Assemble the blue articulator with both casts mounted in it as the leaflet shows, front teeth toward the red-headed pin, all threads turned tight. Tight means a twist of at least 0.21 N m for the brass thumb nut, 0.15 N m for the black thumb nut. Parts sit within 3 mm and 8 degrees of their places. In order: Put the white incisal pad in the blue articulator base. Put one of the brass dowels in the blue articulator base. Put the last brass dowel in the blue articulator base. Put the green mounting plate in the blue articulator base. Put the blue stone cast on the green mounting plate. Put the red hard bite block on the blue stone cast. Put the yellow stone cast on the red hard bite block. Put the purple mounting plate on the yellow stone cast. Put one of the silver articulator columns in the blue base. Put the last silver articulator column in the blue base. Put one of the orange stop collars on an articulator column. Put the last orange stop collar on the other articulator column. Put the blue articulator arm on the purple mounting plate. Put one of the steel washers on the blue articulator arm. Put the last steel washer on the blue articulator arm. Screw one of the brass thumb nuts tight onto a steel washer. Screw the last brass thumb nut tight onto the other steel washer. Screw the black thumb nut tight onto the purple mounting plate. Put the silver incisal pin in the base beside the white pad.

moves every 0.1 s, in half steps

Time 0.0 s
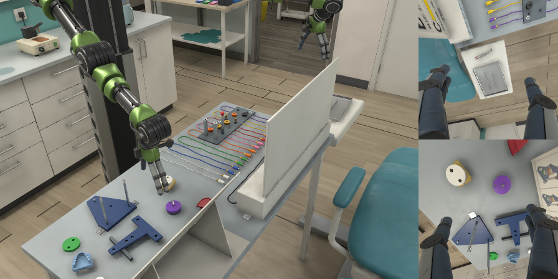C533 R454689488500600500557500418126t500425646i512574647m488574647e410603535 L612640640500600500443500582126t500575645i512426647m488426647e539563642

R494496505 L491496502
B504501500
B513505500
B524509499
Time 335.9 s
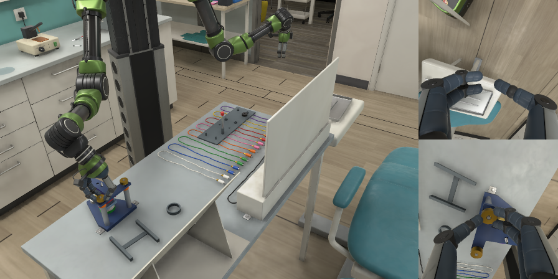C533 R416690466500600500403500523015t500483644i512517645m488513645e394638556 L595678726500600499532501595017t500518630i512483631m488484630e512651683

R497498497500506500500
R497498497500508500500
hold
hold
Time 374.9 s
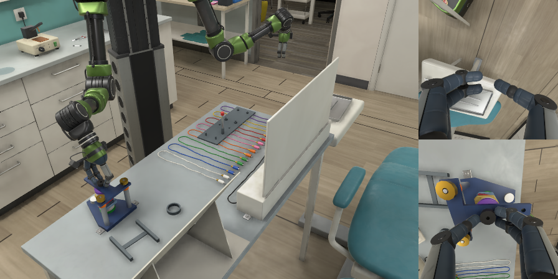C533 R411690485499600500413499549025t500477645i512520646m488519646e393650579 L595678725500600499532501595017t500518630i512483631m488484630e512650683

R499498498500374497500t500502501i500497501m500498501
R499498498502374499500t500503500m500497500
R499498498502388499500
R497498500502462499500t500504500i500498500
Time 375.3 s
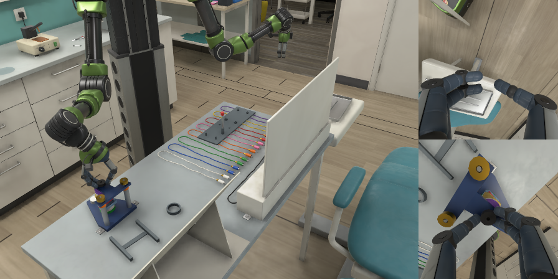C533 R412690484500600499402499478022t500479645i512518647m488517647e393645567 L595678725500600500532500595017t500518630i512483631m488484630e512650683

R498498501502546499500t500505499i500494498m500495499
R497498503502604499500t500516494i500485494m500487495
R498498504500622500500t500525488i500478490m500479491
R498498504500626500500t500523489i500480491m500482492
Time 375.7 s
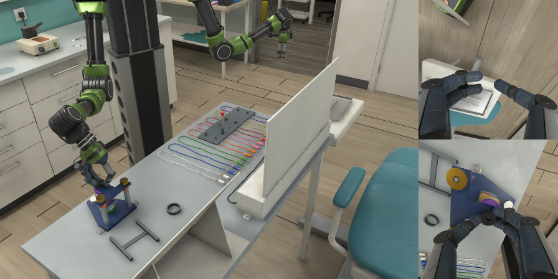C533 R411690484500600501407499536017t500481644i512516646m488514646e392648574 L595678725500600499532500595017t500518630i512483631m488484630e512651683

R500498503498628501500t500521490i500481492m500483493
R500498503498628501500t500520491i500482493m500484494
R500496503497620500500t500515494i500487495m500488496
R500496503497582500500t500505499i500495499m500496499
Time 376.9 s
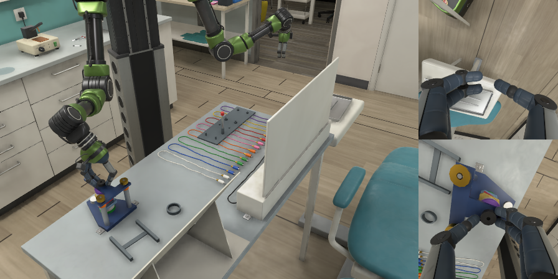C533 R412690484499600500401499511024t500477645i512519646m488518647e393648573 L595678725500600499532501595017t500518630i512483631m488484630e512650683

R497498500502390499500m500498500
R497498500502462499500t500505500
R498498501502546499500t500506498i500496498m500495498
R497498503500604500500t500516493i500488495m500487495
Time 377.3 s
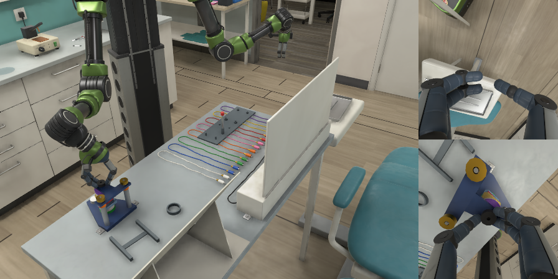C533 R412690484500600501400500498020t500480646i512517646m488517647e392645568 L595678725500600500532500595017t500518630i512483631m488484630e512650683

R498498504500622500500t500523488i500481492m500479491
R498498504498626501500t500521490i500483493m500481492
R500498503498628501500i500483493m500482493
R500496503497628500500t500522490i500482493m500482493
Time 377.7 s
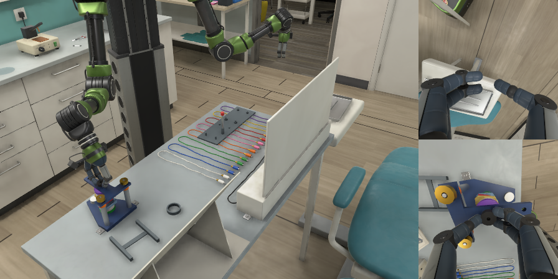C533 R411690484499600502428498570016t500481644i512515646m488514646e393650579 L595678725500600500532500595017t500518630i512483631m488484630e512651683

R500496503497620500500t500517493i500486495m500486495
R500496503497582500500t500506498i500495498m500495498
R500496503497532500500t500499500i500501500m500501500
R498496504498468501500t500498500i500503500m500503500
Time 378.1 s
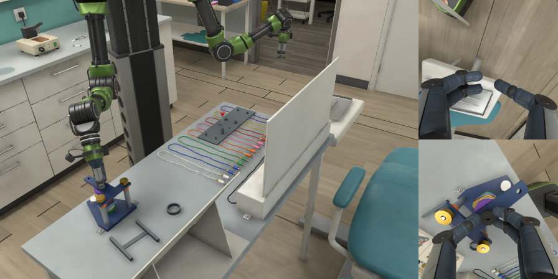C533 R411690484500600501463500593020t500479645i512516646m488515646e395652584 L595678725500600500532500595017t500518630i512483631m488484630e512651683

R497498503498416501500t500498500i500504500m500503500
R497498500500386500500t500499500m500503500
R499498498500376497500
R499498498500374497500
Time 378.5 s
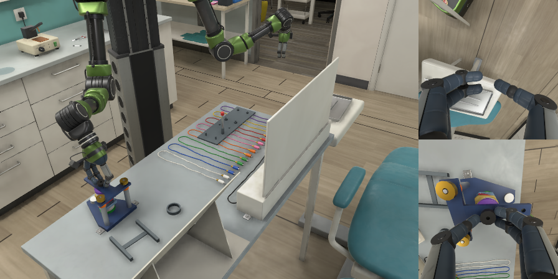C533 R412690485499600501413499549025t500477645i512519646m488518646e393650579 L595678726500600499532501595017t500518630i512483631m488484630e512650683

R499498498500374497500t500503501i500497501m500498501
R499498498500374497500
R498498501500388497500t500504500m500498500
R498498501502462499500t500504498i500496498m500496498
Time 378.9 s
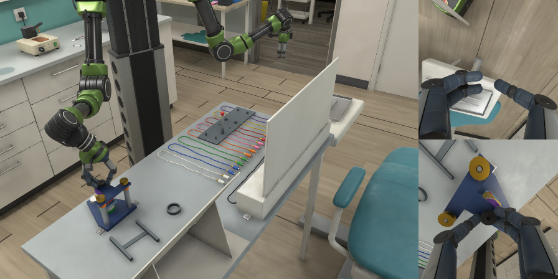C533 R412690484500600500402500478021t500479646i512518647m488517647e392645567 L595678725500600500532500595017t500518630i512483631m488484630e512650683

R498498501500546500500t500515494i500488495m500488495
R497498503501604502500t500523489i500481491m500482492
R497498503500624500500i500481492m500482493
R498496504500626500500t500522490i500480492
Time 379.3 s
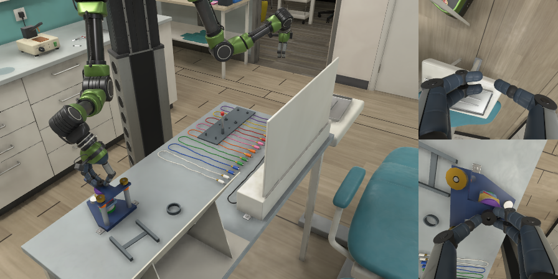C533 R411690484499600501407499537017t500482644i512517646m488514646e393648574 L595678725500600500532500595017t500518630i512483631m488484630e512651683

R500496503497626500500t500522490m500483493
R500496503497626500500
R500496503497620500500t500517493i500485495m500487495
R501496504497582500500t500506498i500495498m500496498
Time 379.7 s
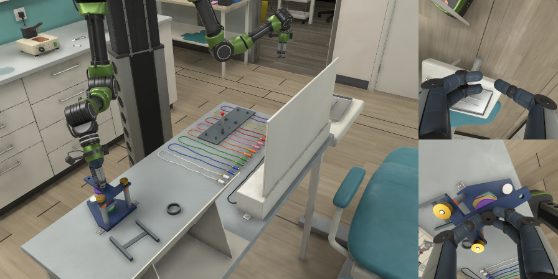C533 R411690484500600501458499591017t500481644i512516646m488514646e394652583 L595678725500600500532500595017t500518630i512483631m488484630e512651683

R501496507498532501500t500499500i500501500m500501500
R501496507498468501500t500498500i500502500m500502500
R500498506500416500500t500498500i500503500m500503500
R498498501500386500500t500498500i500504500m500504500
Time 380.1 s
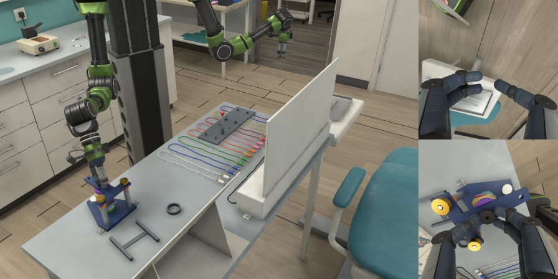C533 R412690485499600501438499578023t500477645i512519646m488516646e394652584 L595678725500600499532501595017t500518630i512483631m488484630e512650683

R497498500499376498500
R497498500499374498500t500499499
R497498500500374497500t500503501i500496501m500498501
R499498498502374499500t500503501i500496500m500498501
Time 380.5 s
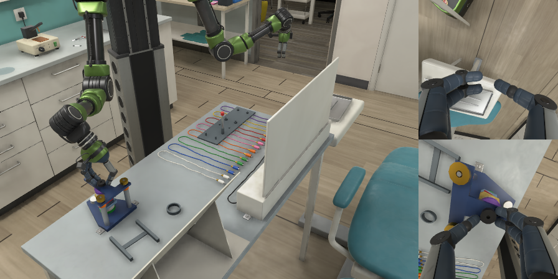C533 R412690485499600500401499511025t500477645i512520647m488518646e393648574 L595678725500600499532501595017t500518630i512483631m488484630e512650683

R499498498502382499500i500495500
R499498498502418499500t500504500i500500499
R498498501502460499500t500510496i500491497m500492497
Rt500520491i500483493m500484493
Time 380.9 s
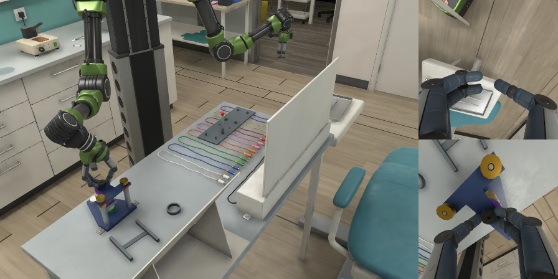C533 R412690485500600500406500466019t500481645i512518646m488516646e393644565 L595678725500600500532500595017t500518630i512483631m488484630e512650683

Rt500523488i500478491m500480491
Rt500520490i500480492m500483492
R498496501500508500500t500521490i500479492m500483493
R498496501500544500500
R498496501500586500500i500478491m500483493
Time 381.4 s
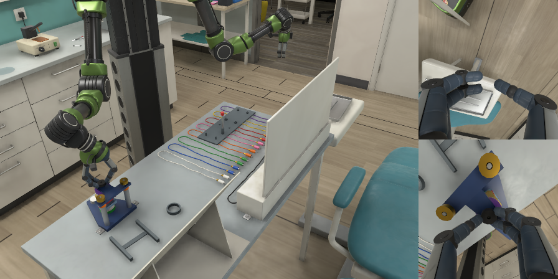C533 R412690485500600500404500473016t500483644i512517646m488514645e393644566 L595678725500600500532500595017t500518630i512483631m488484630e512651683

R498496501500616500500
R498496501500624500500
R497496503497626500500i500480492m500484493
R498496501497626500500
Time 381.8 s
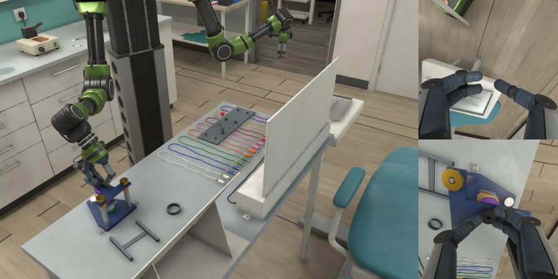C533 R412690485499600501411499546016t500482644i512517646m488513645e393649577 L595678725500600500532500595017t500518630i512483631m488484630e512651683

R498498501497626500500
R497496503497620500500t500516494i500485495m500489496
R497496503497582500500t500505499i500495499m500496499
R497496503498532501500t500499500i500501500m500501500
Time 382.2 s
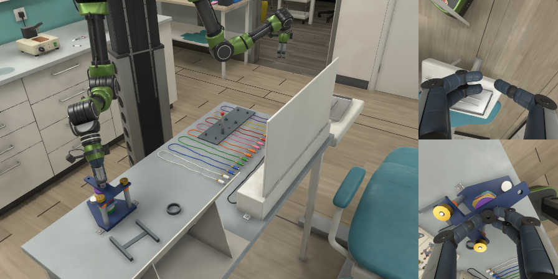C533 R412690485500600500463500593017t500481645i512517646m488513646e395652585 L595678725500600500532500595017t500518630i512483631m488484630e512651683

R495498504500466500500t500499500i500502500m500502500
R497498503501416502500t500498499i500504499m500503499
R496500501500386500500t500498499i500504500m500504500
R498500501499376498500
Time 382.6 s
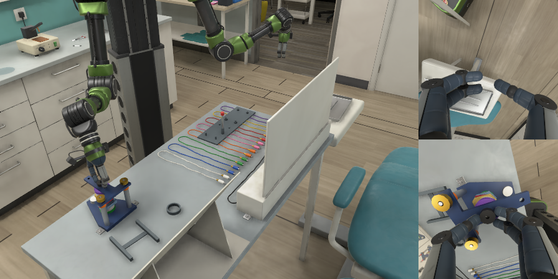C533 R412690485499600501431499572023t500478644i512520646m488516645e394651582 L595678726500600499532501595017t500518630i512483631m488484630e512650683

R499498498500374497500
R499498498500374497500t500497501i500497500m500499501
R499498498502374499500i500496500m500499501
R498498501502388499500i500496500
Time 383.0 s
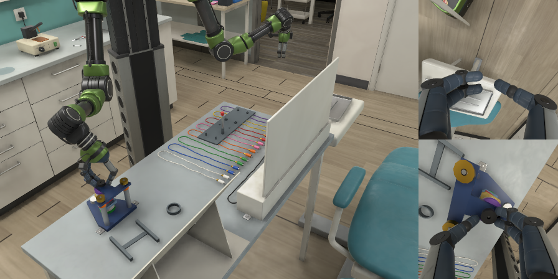C533 R412690485499600500400499502026t500475645i512520646m488517646e392647571 L595678725500600499532501595017t500518630i512483631m488484630e512650683

R498498501502462499500t500502500i500498500m500499500
R498498501502546499500t500514496i500490497m500490497
R497498503500604500500t500526489i500481492m500481491
R498498504500622500500t500531483i500475488m500475487
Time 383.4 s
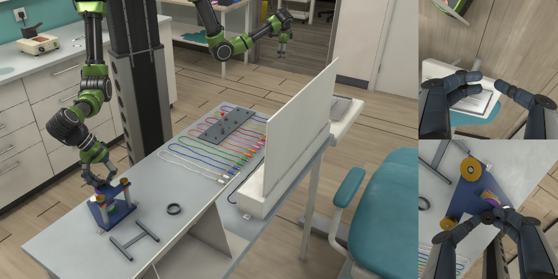C533 R412690485499600501400499508017t500481644i512516646m488513646e392647571 L595678725500600500532500595017t500518630i512483631m488484630e512651683

R498498504500626500500t500528485
R500496503497628500500t500529485i500475488m500476489
R500496503497628500500m500477489
R500496503497620500500t500522490i500481492m500482492
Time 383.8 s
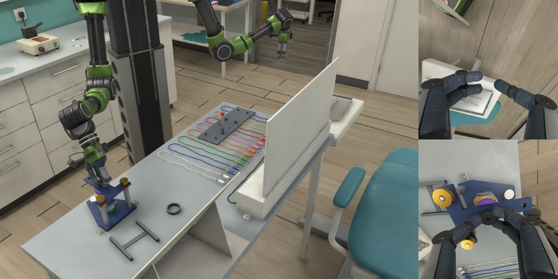C533 R412690485500600501435499576015t500482643i512515645m488512645e394651582 L595678725500600500532500595017t500518630i512483631m488484630e512651683

R500496503497582500500t500508497i500494498m500494498
R498496504497534500500t500499500i500501500m500501500
R498496504498468501500t500498500i500502500m500502500
R497496503500418500500t500498500i500503500m500503500
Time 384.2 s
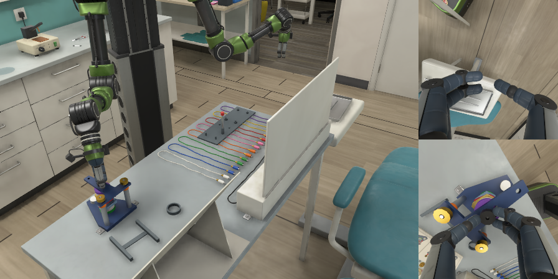C533 R412690485500600501459499591020t500478644i512517646m488513645e395652585 L595678725500600499532501595017t500518630i512483631m488484630e512651683

R498498501500386500500
R499498498499376498500t500501499
R499498498499374498500
R499498498500374497500t500500502i500498501m500501501
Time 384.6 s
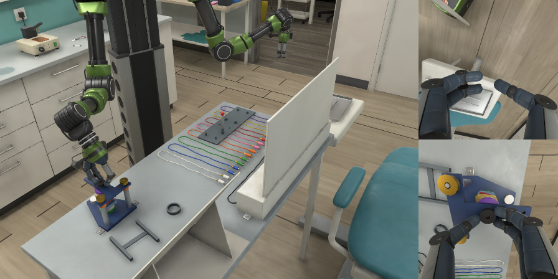C533 R412690485499600500408499540022t500478643i512519646m488516646e393649577 L595678725500600499532501595017t500518630i512483631m488484630e512650683

R497498500500374497500t500500502i500501501
R497498500502388499500t500500502i500502501
R497498500502462499500t500503501
R498498501502546499500t500504501
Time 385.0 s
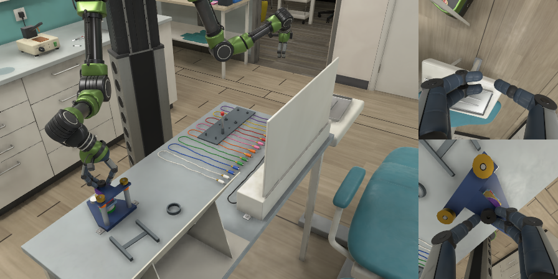C533 R412690485500600500402500478024t500478645i512520647m488517646e393645567 L595678725500600500532500595017t500518630i512483631m488484630e512650683

R497498503500604500500t500504500
R498498504500624500500t500505499i500495499m500496499
R500498503500626500500t500515493i500486495m500487495
R498498501498626501500t500524488i500479492m500481492
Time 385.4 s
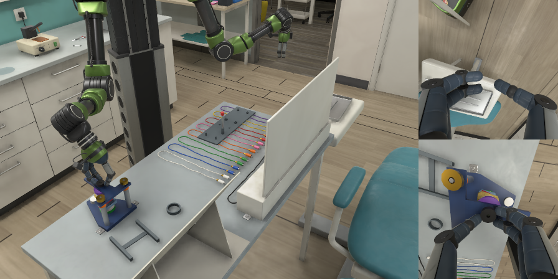C533 R412690485500600501411499546019t500481645i512520647m488513645e393649577 L595678726500600499532501595017t500518630i512483631m488484630e512651683

R499498498498626501500
R497498500496620501500t500518492i500484494m500491496
R496496501496582501500t500505499i500495499m500499500
R494496502497532500500t500498501i500501500m500504501
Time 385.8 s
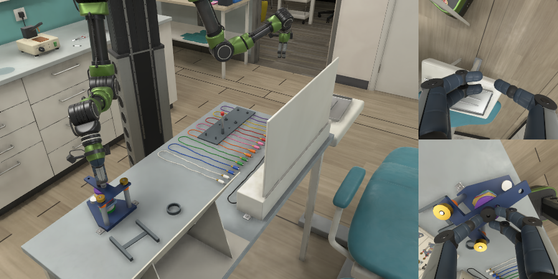C533 R412690485500600501458499591014t500483644i512519646m488507643e395652585 L595678725500600500532500595017t500518630i512483631m488484630e512651683

R493498504500466500500t500497500i500503500m500505501
R493498504501416502500t500497500i500504500m500506501
R496500501498386501500t500497499i500505500m500506500
R497500500499374498500t500498500i500503500m500505500
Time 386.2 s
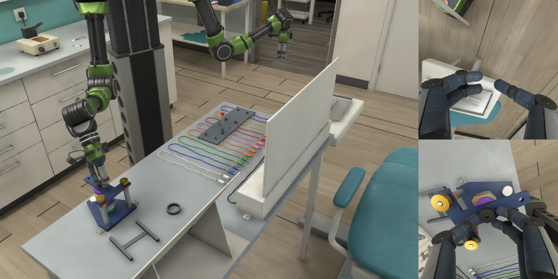C533 R412690485499600501431499573024t500477645i512523647m488513645e394651582 L595678726500600499532501595017t500518630i512483631m488484630e512650683

R499500498499372498500t500498500i500501500m500503500
R499498498500372497500t500503500i500496500m500502502
R499498498500374497500i500495500
R497496500502388499500t500504500m500500502
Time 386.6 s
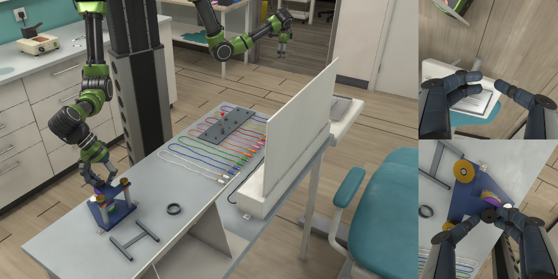C533 R412690485499600500400499502024t500478645i512522647m488517646e392647571 L595678725500600499532501595017t500518630i512483631m488484630e512650683

R498496501502462499500t500504501i500495500
R498498501502544499500i500501500
R500498503502602499500t500510496i500491497m500492497
R498498504500622500500t500518491i500484494m500485494
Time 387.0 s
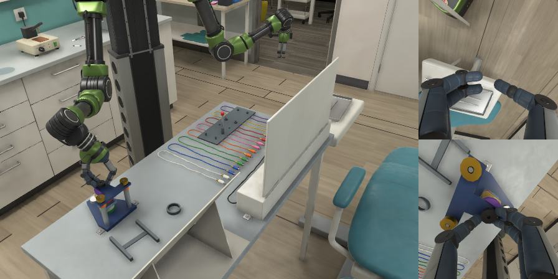C533 R412690485500600501400500508019t500481646i512520647m488516646e392647571 L595678725500600500532500595017t500518630i512483631m488484630e512651683

R500498503500626500500t500520490i500481493m500484493
R498498501498626501500t500520491i500480493m500485494
R498496501498626501500t500521491m500489496
R497496503497620500500t500515494i500485495m500493498
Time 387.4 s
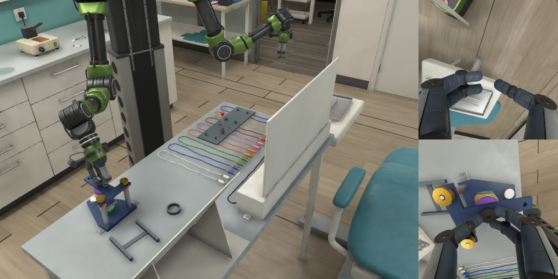C533 R412690485500600502435499576013t500483644i512518646m488508644e394651582 L595678725500600500532500595017t500518630i512483631m488484630e512651683

R497496503497582500500t500506498i500495498m500499499
R495496504497532500500t500500499i500501500m500502500
R494498505498468501500t500499500i500503500m500504500
R495498504500416503500t500498499i500504500m500505500
